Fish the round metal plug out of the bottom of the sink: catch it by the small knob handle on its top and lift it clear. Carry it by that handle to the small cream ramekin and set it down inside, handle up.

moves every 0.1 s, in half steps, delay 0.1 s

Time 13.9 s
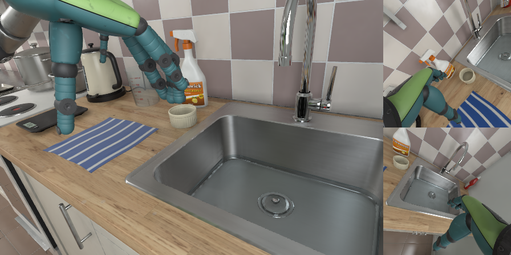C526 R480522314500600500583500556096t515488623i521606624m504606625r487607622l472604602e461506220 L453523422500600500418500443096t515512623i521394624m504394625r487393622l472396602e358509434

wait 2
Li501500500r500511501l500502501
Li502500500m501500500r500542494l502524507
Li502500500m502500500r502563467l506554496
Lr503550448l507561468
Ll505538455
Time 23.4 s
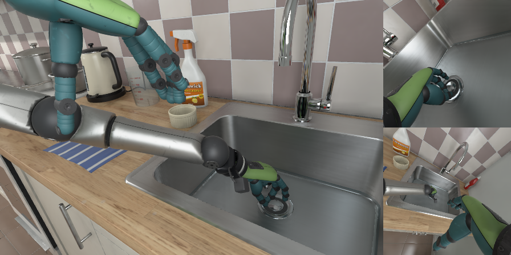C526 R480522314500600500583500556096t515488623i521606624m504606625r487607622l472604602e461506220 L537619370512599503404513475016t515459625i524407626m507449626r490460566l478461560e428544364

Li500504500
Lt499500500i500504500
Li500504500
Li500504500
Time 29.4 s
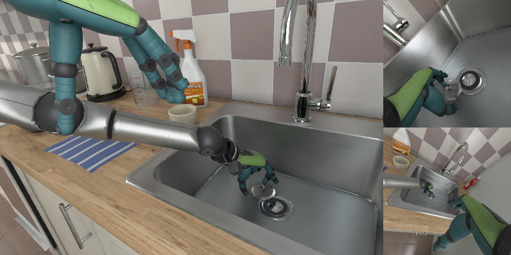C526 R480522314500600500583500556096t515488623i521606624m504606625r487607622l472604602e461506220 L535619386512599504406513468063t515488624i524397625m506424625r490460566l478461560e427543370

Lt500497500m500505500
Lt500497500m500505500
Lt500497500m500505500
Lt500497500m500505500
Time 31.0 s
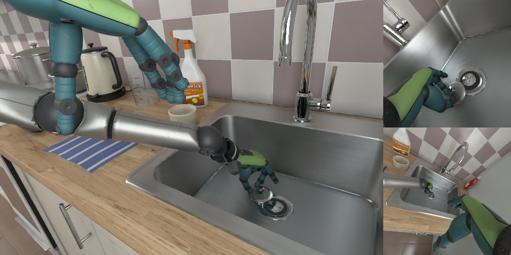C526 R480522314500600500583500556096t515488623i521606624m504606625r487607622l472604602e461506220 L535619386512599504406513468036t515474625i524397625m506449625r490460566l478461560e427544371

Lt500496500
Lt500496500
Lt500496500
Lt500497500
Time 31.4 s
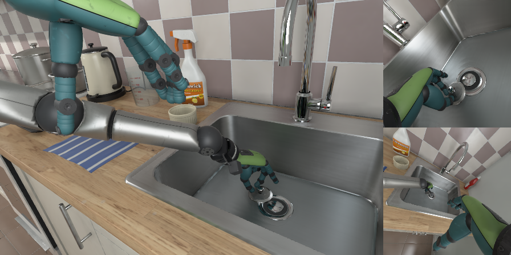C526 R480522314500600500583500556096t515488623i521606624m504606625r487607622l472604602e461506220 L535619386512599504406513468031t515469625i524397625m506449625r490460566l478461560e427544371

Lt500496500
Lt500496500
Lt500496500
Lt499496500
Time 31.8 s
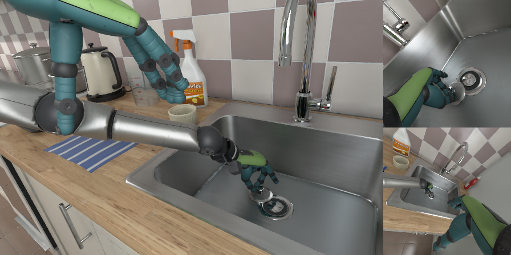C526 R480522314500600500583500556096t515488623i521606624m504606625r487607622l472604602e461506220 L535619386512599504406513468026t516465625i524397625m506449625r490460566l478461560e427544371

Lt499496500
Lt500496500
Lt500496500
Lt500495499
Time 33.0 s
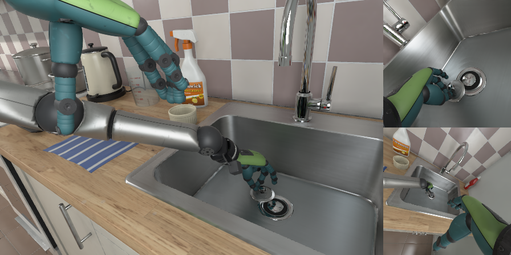C526 R480522314500600500583500556096t515488623i521606624m504606625r487607622l472604602e461506220 L535619386512599504406513468017t515459625i524404626m506449626r490460566l479461559e427544371

hold
Li500504500
Li500505500
Lt500500499
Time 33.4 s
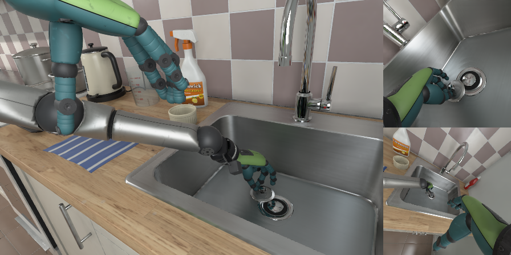C526 R480522314500600500583500556096t515488623i521606624m504606625r487607622l472604602e461506220 L535619386512599504406513468014t515458625i524410626m506449626r490460566l479461559e427544371

Li500504500
Li500505500
Lt499500500
Lt499501500i500505500
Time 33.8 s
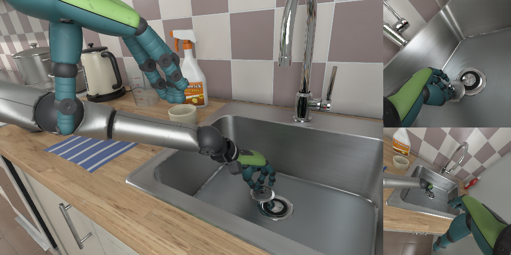C526 R480522314500600500583500556096t515488623i521606624m504606625r487607622l472604602e461506220 L535619386512599504406513468012t516459624i523416625m506450626r490460566l479461559e427544371

Li500505500
Li500505500
Li500505500
Lt500501500i500505500
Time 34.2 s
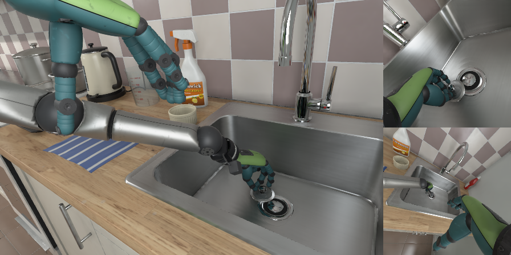C526 R480522314500600500583500556096t515488623i521606624m504606625r487607622l472604602e461506220 L535619386512599504406513468010t515460624i523422626m506450625r490460566l479461559e427544371

Li500505500
Li500505500
Li500505500
Li500505500
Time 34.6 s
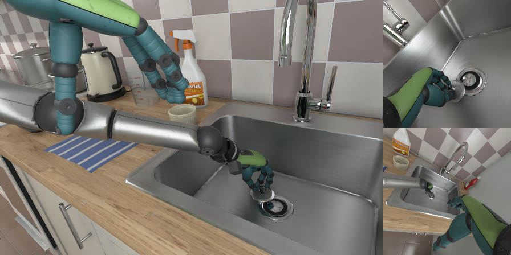C526 R480522314500600500583500556096t515488623i521606624m504606625r487607622l472604602e461506220 L535619386512599504406513468007t515461624i523428626m506450625r490460566l479461559e427544371

Li500506500
Li500506500
Lt500496499i500502499m500502499
Lt501491497i500502499m500504498r500500497l500500498
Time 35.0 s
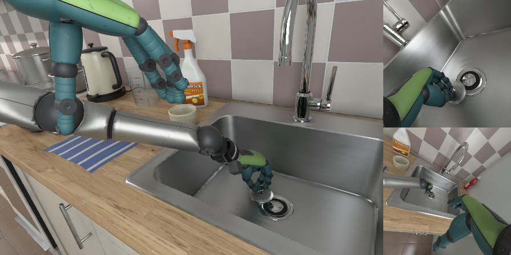C526 R480522314500600500583500556096t515488623i521606624m504606625r487607622l472604602e461506220 L535619386512599504406513468006t515462625i524432626m506450625r490460566l479461559e427544371

Lt501493498m500503499
Li499503499m500503499r500500497l501500497
Li499504499r500500497
Lt500494498r500500497l501499498
L502496499t500493498r500500497l500500498
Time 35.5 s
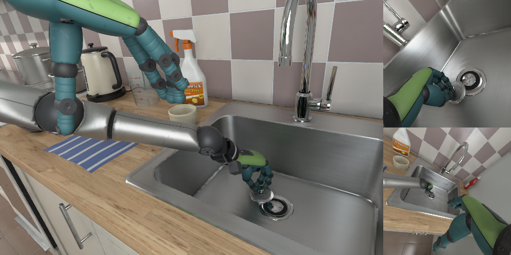C526 R480522314500600500583500556096t515488623i521606624m504606625r487607622l472604602e461506220 L535619386512599504406513468004t516460624i523431625m507452625r490460562l479461556e427544371

L500490500m499503498r500500497l500500498
L497480499l500500498
L493466499t500492497i500504499r500499498l500499498
L491452500
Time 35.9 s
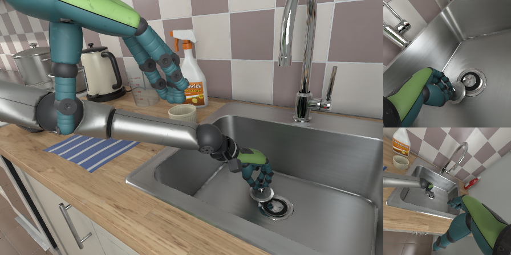C526 R480522314500600500583500556096t515488623i521606624m504606625r487607622l472604602e461506220 L534616385512599504406513468003t515460624i524431625m506452625r490460559l479460553e424545377

L488438502t501491497i499505499m500504498r500499498l500499498e475494559
L485424501r499499499
L480412504498498501500t501490497i499506499r499499499l500499499
L474406510498494501500t501488496m499505498r499499499
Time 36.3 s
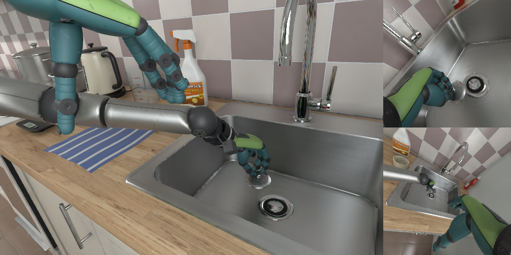C526 R480522314500600501583500556096t515488623i521606624m504606625r487607622l472604602e461506220 L531601386513599504406513468003t515460624i523431625m507452625r490459557l478459551e418543390

L469404515500492500500t501487495i499507498m499506497r500498499
L467404518501490502500
L464406522499490503500t501487495i499508498e480468547
L461408528498488501500
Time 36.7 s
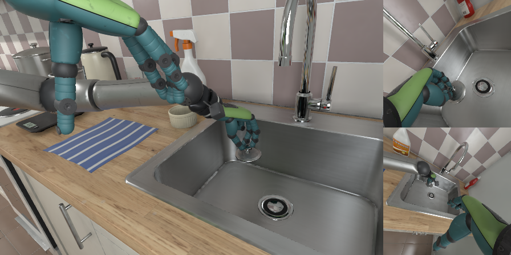C526 R480522314500600501583500556096t515488623i521606624m504606625r487607622l472604602e461506220 L524580389512599505409513462002t516459624i523432625m507453625r490457556l478458551e412538401

L456414536498488501500
L454420541499488503500
L449426549501488502500
L444432556500488500500
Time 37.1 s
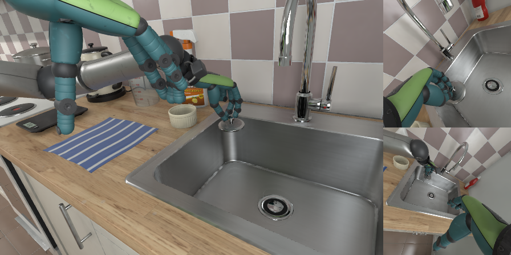C526 R480522314500600501583500556096t515488623i521606624m504606625r487607622l472604602e461506220 L514561397512599506412513453002t516459624i524432625m507453625r490457556l478458551e406533410

L440444565498488501500
L438460570498488501500e446476548
L437476571498490501500e438478545
L436490570501492502500
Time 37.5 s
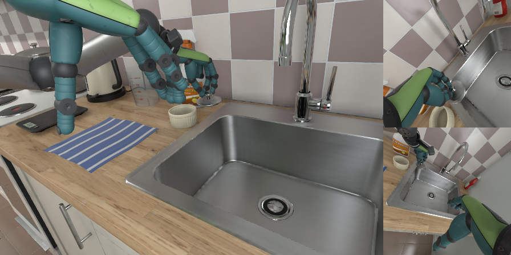C526 R480522314500600501583500556096t515488623i521606624m504606625r487607622l472604602e461506220 L501550411511599507417513446002t516459624i524432625m507453625r490457556l478458551e393528420

L441500562
L448508551
L458510539498500501500
L468510529
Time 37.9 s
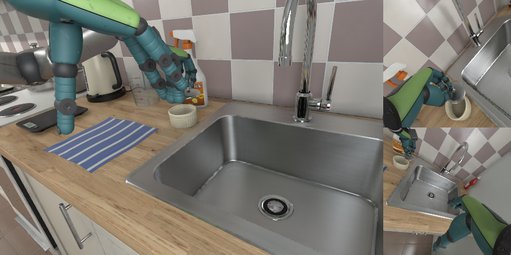C526 R480522314500600501583500556096t515488623i521606624m504606625r487607622l472604602e461506220 L488551424511599507418513444002t516459624i524432625m507453625r490457556l478458551e380526427

L478510521
L487506514
L494502506
hold
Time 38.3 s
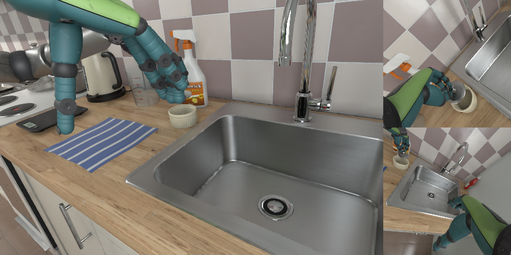C526 R480522314500600500583500556096t515488623i521606624m504606625r487607622l472604602e461506220 L484552428510599507418513444002t516459624i524432625m507453625r490457556l478458551e376525428

hold
L501506502
L501514506
L499526510496498500500
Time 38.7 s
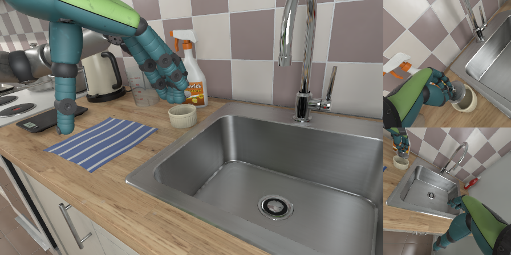C526 R480522314500600500583500556096t515488623i521606624m504606625r487607622l472604602e461506220 L484553428510599507418512444002t516459624i524432625m507453625r490457556l478458551e376526428

L499534510494498501500
L499540507496500500500
L499546503496500500500
L498544501
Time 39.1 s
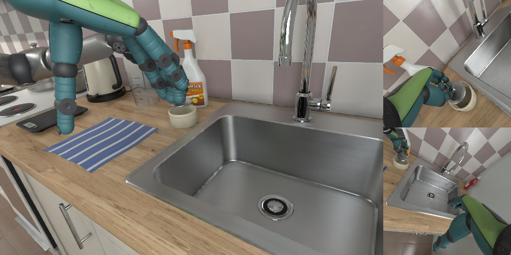C526 R480522314500600500583500556096t515488623i521606624m504606625r487607622l472604602e461506220 L484561430510599503419510443002t516459624i524432625m507453625r490457556l478458551e374528428

L500540500
L500534500
L500530500
L500526500e498502501
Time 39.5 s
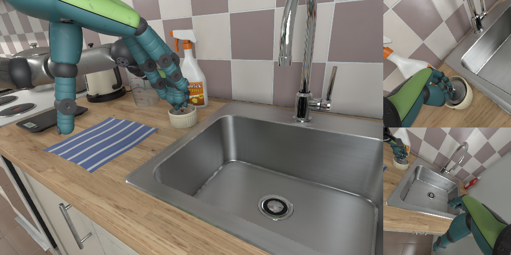C526 R480522314500600500583500556096t515488623i521606624m504606625r487607622l472604602e461506220 L484570430510599503419510442002t516459624i524432625m507453625r490457556l478458551e374531427

L499522498
L500514500
L500510500
hold
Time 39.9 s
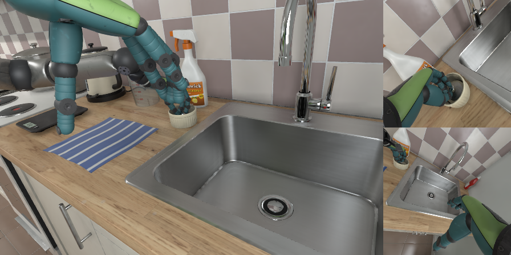C526 R480522314500600500583500556096t515488623i521606624m504606625r487607622l472604602e461506220 L484574430510599503419510442002t516459624i524432625m507453625r490457556l478458551e373531427

L500502500
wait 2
Lt498506500i500496500m500497500
Lt499505500i500497499
Lt499506500m500497500
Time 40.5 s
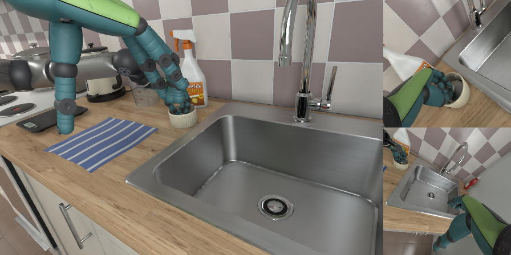C526 R480522314500600500583500556096t515488623i521606624m504606625r487607622l472604602e461506220 L484574430510599503419510442007t515462624i524430625m507451624r490457556l478458551e373531427

Lt499504500i500495500m500497500
L500500500t499502501i499495501m499497500
Lm499497500
Lt500500501m499496500
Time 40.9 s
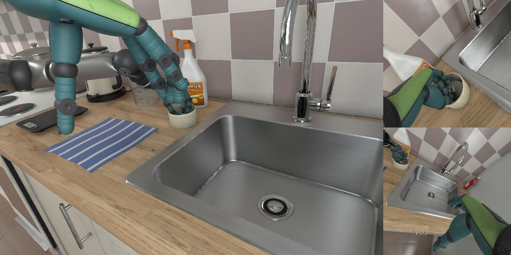C526 R480522314500600500583500556096t515488623i521606624m504606625r487607622l472604602e461506220 L484575430510599503419510442015t514465624i523424625m506447624r490457556l478458551e373531427

Lt500500501m499496501
Lt501499500
Lt500499500
Lt499499499i499499500m499499500
hold
L500498500t501507500i501511500m502492500r500502507l501502506
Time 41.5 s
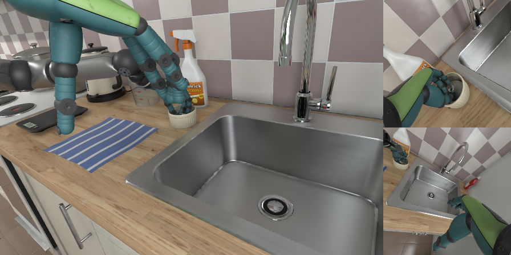C526 R480522314500600500583500556096t515488623i521606624m504606625r487607622l472604602e461506220 L484575430510599503419510442016t514464625i522424625m504443625r490457556l478458551e373531427

L500490500t501513500i502506500m502487500
L500480500t501520500i501498500m502483500
L497464499t500520499i500492500m501484500r500500502
L491452496t501517499i500494500m500486500r500500502l500500502
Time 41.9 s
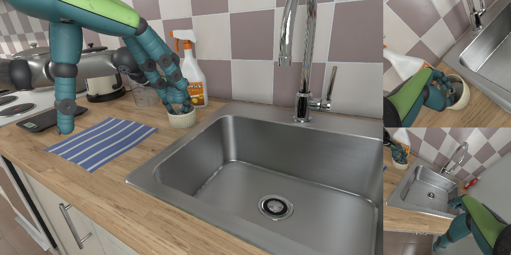C526 R480522314500600500583500556096t515488623i521606624m504606625r487607622l472604602e461506220 L484571430510599503419510442035t515477624i523427625m506429625r490459563l479461557e373530428

L482436487t500508499m500496500r500500502
L471426480t500499500m500501500r500500502l500500502
L456426470t500495501
L445432462t500495501r500501501
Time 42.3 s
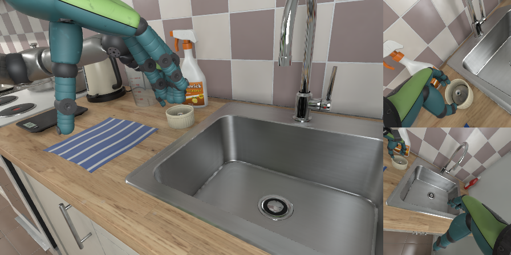C526 R480522314500600500583500556096t515488623i521606624m504606625r487607622l472604602e461506220 L478557427510599503419510442050t515487624i523423625m506422625r490459565l479461559e369524430

L445446462
L452462467
L463474475
L478484485
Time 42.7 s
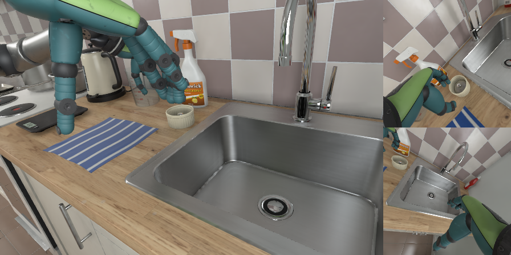C526 R480522314500600500583500556096t515488623i521606624m504606625r487607622l472604602e461506220 L467546419511599503419510442046t515484624i523423625m507423625r490460566l479461559e363519433

L489494492
hold
hold
hold
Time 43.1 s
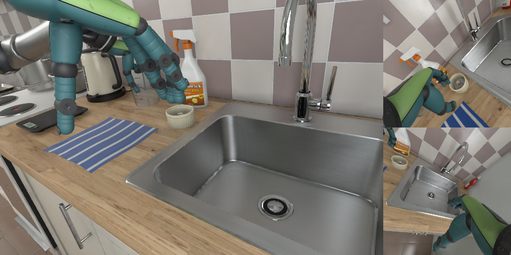C526 R480522314500600500583500556096t515488623i521606624m504606625r487607622l472604602e461506220 L465545417510599503419510442046t515484624i523423625m507423625r490460566l479461559e362518433

hold
hold
hold
hold
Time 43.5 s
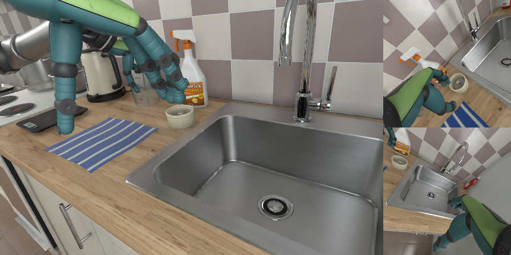C526 R480522314500600500583500556096t515488623i521606624m504606625r487607622l472604602e461506220 L465545417510599503419510442046t515484624i523423625m507423625r490460566l479461559e362518433

hold
hold
hold
hold
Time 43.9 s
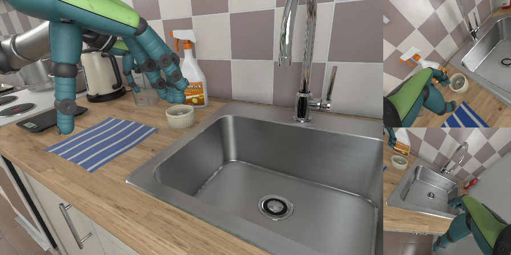C526 R480522314500600500583500556096t515488623i521606624m504606625r487607622l472604602e461506220 L465545417510599503419510442046t515484624i523423625m507423625r490460566l479461559e362518433

done
